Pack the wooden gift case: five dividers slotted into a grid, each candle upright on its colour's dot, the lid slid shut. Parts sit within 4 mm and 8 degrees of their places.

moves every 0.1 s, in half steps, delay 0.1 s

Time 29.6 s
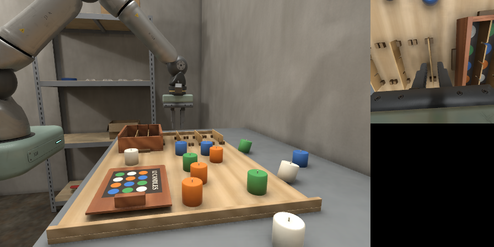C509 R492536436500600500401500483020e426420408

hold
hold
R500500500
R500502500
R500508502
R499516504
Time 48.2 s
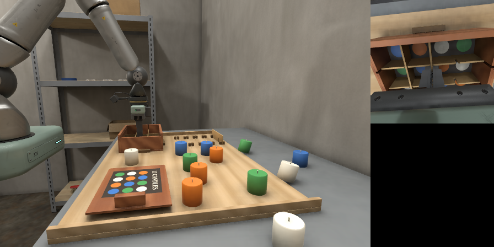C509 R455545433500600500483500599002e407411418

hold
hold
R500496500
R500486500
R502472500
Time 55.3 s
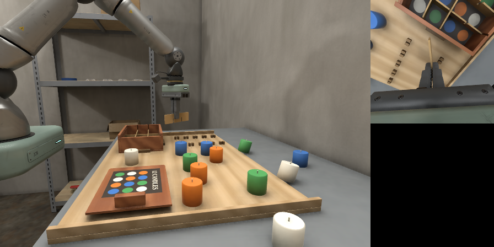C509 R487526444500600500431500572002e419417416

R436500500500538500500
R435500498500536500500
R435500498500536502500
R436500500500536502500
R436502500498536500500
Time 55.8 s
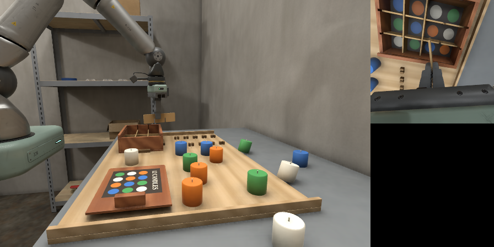C509 R469526444500600500461500592002e407410416

R434504500498532500500
R436506500500526500500
R456510500500516500500
R476512499
R490510501
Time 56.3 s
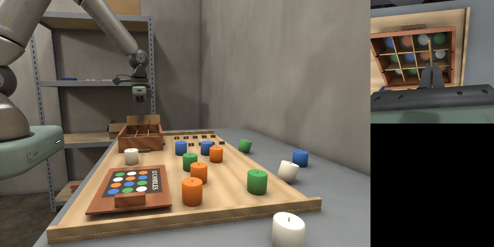C509 R454528444500600500483500599002e397405415

hold
R500502500
hold
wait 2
R500502500
R498504500
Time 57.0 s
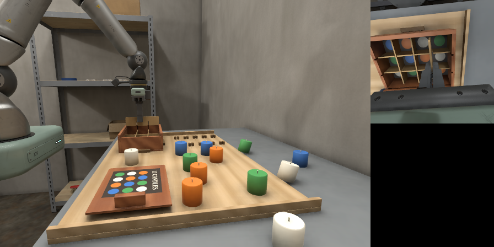C509 R453529444500600500483500599002e397406416

hold
hold
hold
R500506500
R500512500
hold
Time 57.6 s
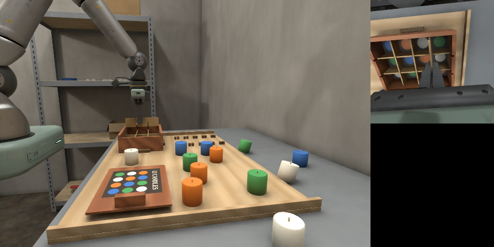C509 R453531444500600500483500599002e397406416

hold
hold
R500510500
R500520500
R500530500
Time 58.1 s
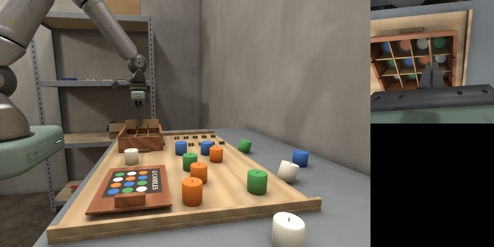C509 R453533444500600499483501599002e398407417

R500536500
R500540500
R500538500
R500530500
R500522500
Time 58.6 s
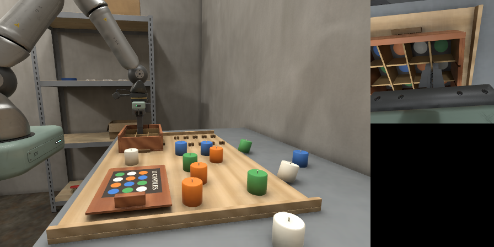C509 R453543444500600499483501599002e404411421

R500512500
hold
hold
R500502500500500500518
hold
hold
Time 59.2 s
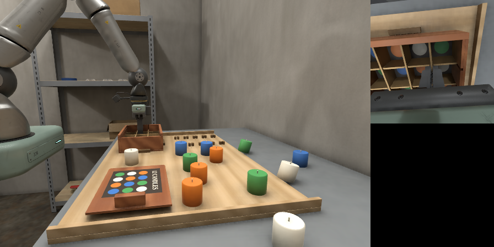C509 R453545444500600500483500599002e405412422

hold
R500492500
R500478500
R500458500
R500436500
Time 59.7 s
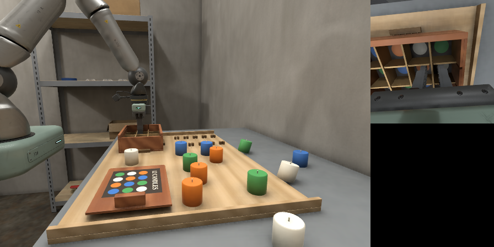C509 R453543444500600500483500599020e404411421

R500434500
R500450500
R500472500
hold
hold
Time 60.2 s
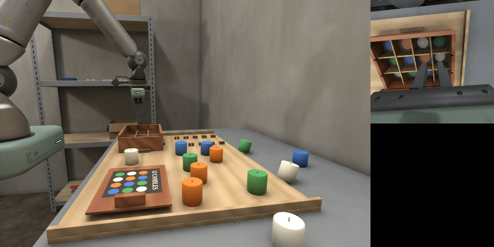C509 R453529444500600500483500599020e397405415

hold
B500496500
B500483500
B500469500
R501498496 B500461500
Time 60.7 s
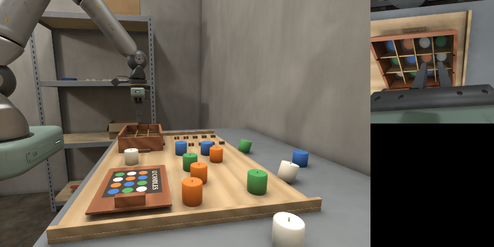C509 R453529442500600499483501599020e397405412

B500464500
B500477500
hold
hold
hold
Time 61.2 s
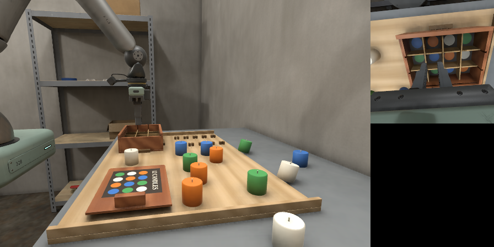C509 R456529426500600500483500599020e400405397

hold
hold
hold
hold
R507500489500500500536
R517500474
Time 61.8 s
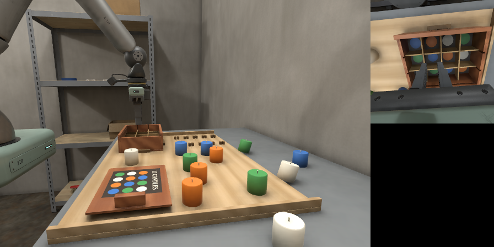C509 R456529427500600500483500599020e399405398

R532500452
R544502432
R552502419
R555502412
R557502410
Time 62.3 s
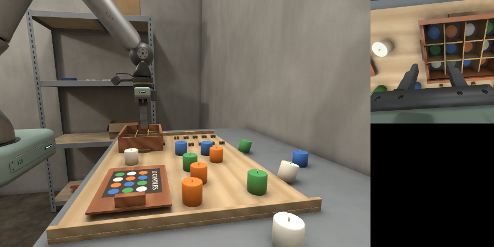C509 R465529412500600500483500599056e405406394

R557502410
R555502412
R557500412
R557502410
R557502410
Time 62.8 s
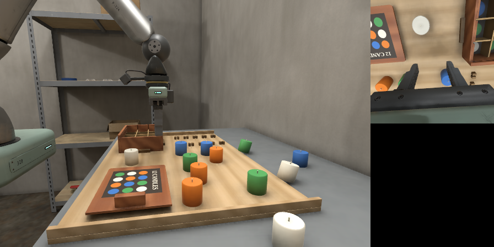C509 R481529388500600500483500599056e415409386

R557502410
R557500412
R557500412
R557502412
R557502410e544532468
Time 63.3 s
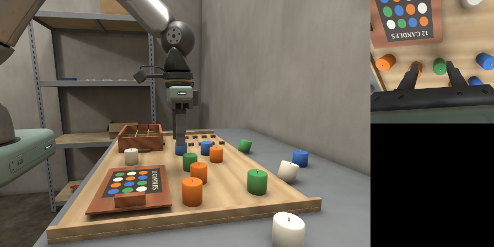C509 R496529363499600500483500599056e427415376

R557502410e544536466
R555502412e543540460
R555502412e543542456
R557502412e542546452
R557502410e542552450
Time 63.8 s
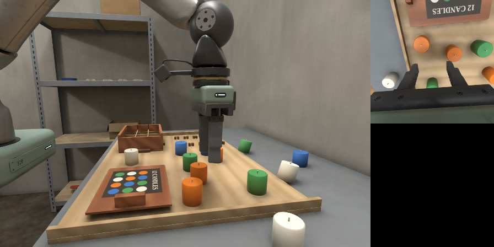C509 R512530338499600500483500599056e439425366

R557504410e542560448
R555508412e540566447
R551522421e538572447
R544532434e532572452
R529534458e522554469
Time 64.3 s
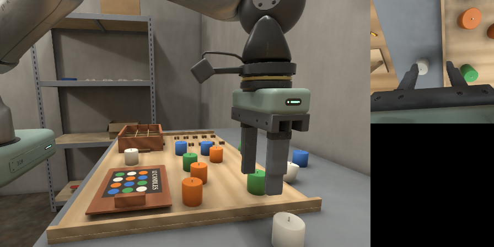C509 R526532314499600500483500599056e450443351

R512528480e512528486
R503516496500500498500
hold
hold
hold
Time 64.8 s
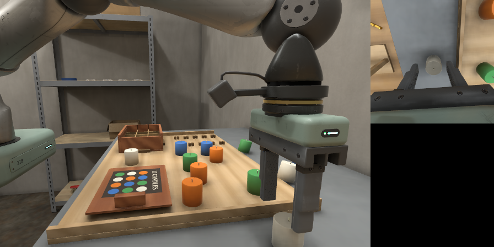C509 R530538308500600500483500599056e454451346

hold
hold
R500510502
R500518502
R500524502
R500522502
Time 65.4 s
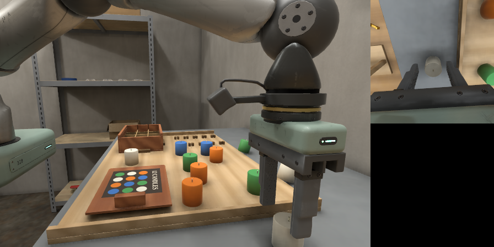C509 R530541308500600500483500599056e454451346

R500514500
hold
hold
R500500500500500500460
R500498500500500500460
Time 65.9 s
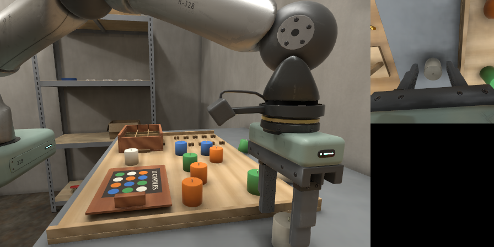C509 R530544308500600500483500599056e454453346

R500498500500500500460
R500500500500500500490
R500498500500500500490
R500486500500500500490
R500470502
R499444504500502500500
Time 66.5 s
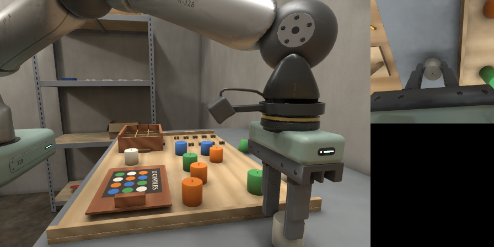C509 R530542308500600500483500599036e454452346

R493424511500504500500
R482422531500510500500
R469436554500514500500
R457456574500518500500
R450474587500520502500
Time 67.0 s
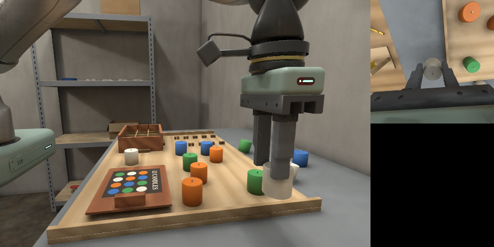C509 R527525315501600500490500599036e448439352

R449490593500520502500
R447498593500520500500
R447500591502520500500e457456560
R447498591502518502500
R447500593500518502500
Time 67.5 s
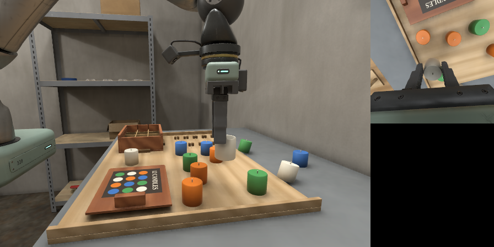C509 R513521340501600500509500600036e436423369

R447500591500520500500
R447500591500520500500
R447500593500520502500
R447500593500520502500
R449500591500520500500
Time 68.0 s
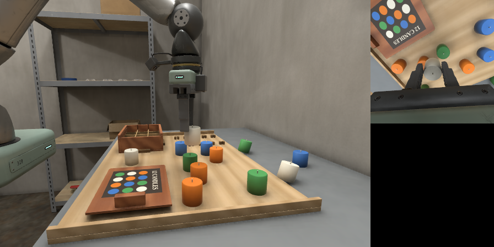C509 R498521366500600500528500596036e424414382

R449498591500518500500
R447498593500518500500
R447500593500520502500
R449500593502520502500
R449500593502520500500
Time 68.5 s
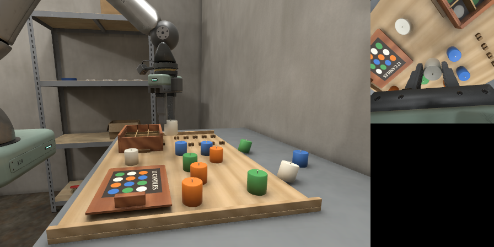C509 R484521392500600499545500589036e412408391

R447500591500518500500
R450504587500514500500
R457506578500508500500
R469510554500504500500
R482512531
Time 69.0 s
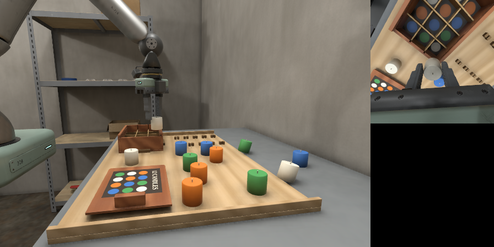C509 R471522416500600500557500582036e402407398

R494508513
hold
hold
hold
R500514500
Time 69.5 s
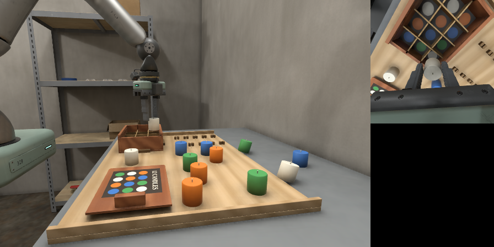C509 R469524420500600500558500581036e402407400

R500532500502500502500e514512518
R500552500e523520525
R498562500500500500500e529524525
R500554498
R500536500
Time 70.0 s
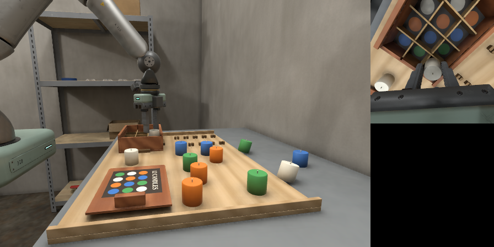C509 R468536420499600500558500581036e407411405

R500518500
hold
hold
hold
R500500500500500500510
R500500500500500500504
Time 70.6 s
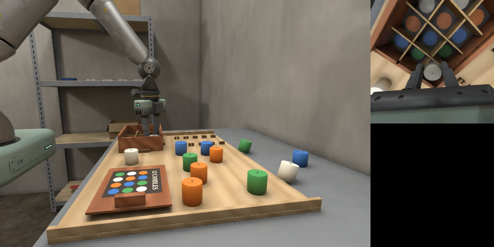C509 R468539420500600500558500581036e410413406

hold
hold
hold
hold
R500492500
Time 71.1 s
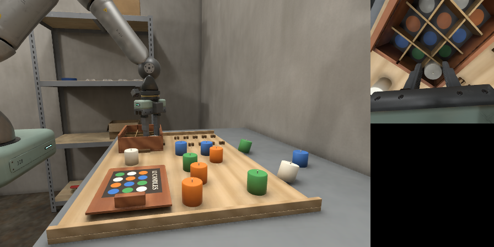C509 R468539420500600500558500581040e410413406

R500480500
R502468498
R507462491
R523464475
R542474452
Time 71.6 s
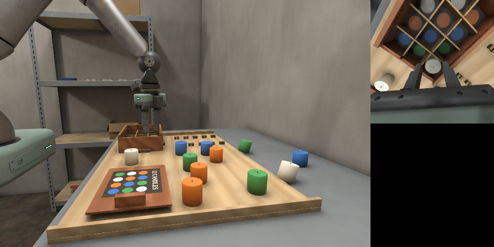C509 R469533419500600500558500581040e407411404

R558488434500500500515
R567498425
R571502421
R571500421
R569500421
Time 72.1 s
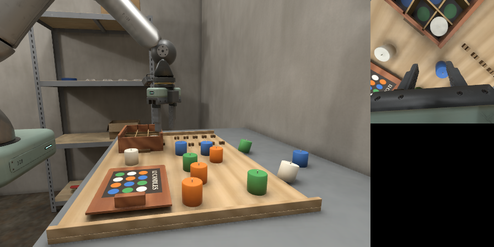C509 R485530402500600501558500581055e416413398

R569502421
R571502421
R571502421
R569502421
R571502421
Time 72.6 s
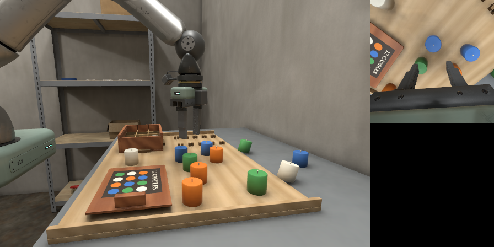C509 R504530380499600501558500581055e430420389

R571502421
R571502421
R569502421
R569504421
R567510425
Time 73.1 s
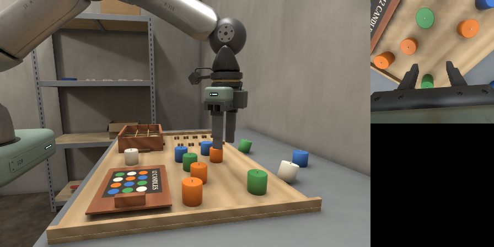C509 R523530357499600501558500581055e444432378

R562518432
R548524448
R526526468
R511518489
R504508498
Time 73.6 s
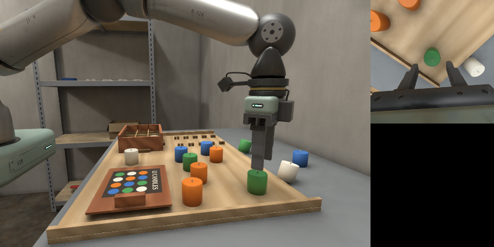C509 R537535341499600501558500581055e455448367

hold
hold
hold
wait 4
R500508502
R500518502
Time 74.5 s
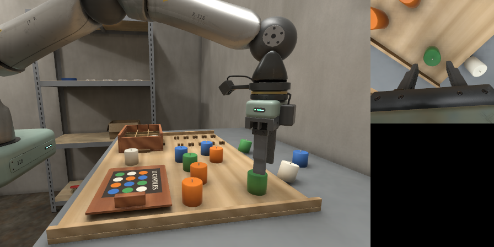C509 R537536341500600501558500581055e455449366

R500524502498500500500
R500522502
R500514502
hold
hold
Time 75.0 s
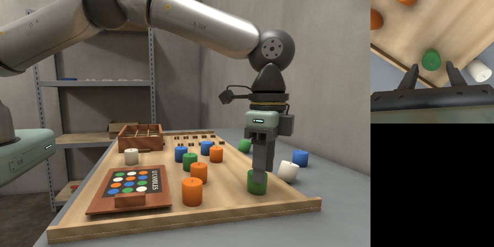C509 R537541341500600500558501581055e456451367

R500500500500500500460
R500500500500500500460
R500500500500500500460
R500500500500500500490
R500492500500500500490
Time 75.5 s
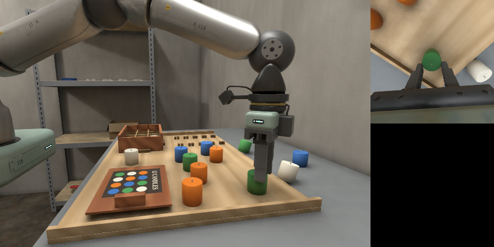C509 R537541341500600500558500581036e456451367

R500480500500500500490e495492507
R496458502e491480509
R493436509e483466508
R481428523e472450518
R461436541
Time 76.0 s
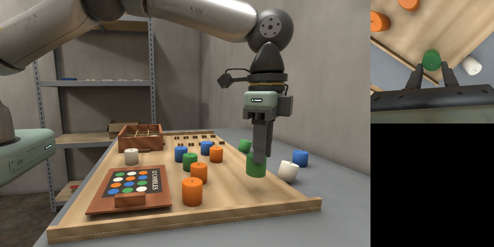C509 R536530343500600500558500581036e454447368

R445452561
R437470573
R431488577
R429496577
R429498579
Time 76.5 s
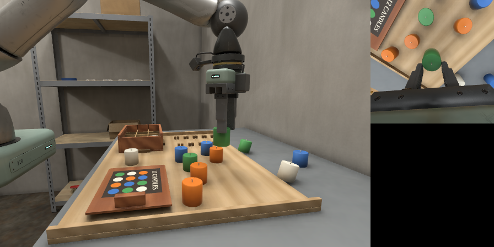C509 R520521361500600499558500581036e441428380

R431500579
R431500579
R429500577
R429500577
R431500579
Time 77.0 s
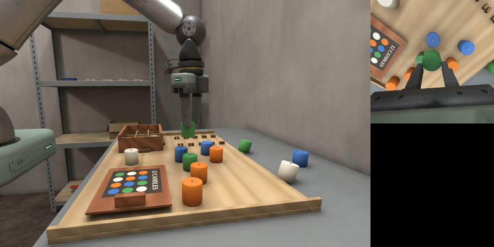C509 R501521383500600499558500581036e425416389

R431498579
R431498577
R429500577e448480523
R431500579e450482522
R431500579e452484518
